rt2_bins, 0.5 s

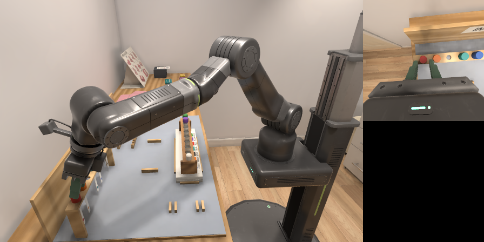R 730 370 156, 37 0 -93, 0 -100 0, 29. Base. Camera 479 782 539, -2 -89 -46, -100 3 -3

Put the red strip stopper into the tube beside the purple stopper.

0 132 129 118 128 128 128 187 128 128 128
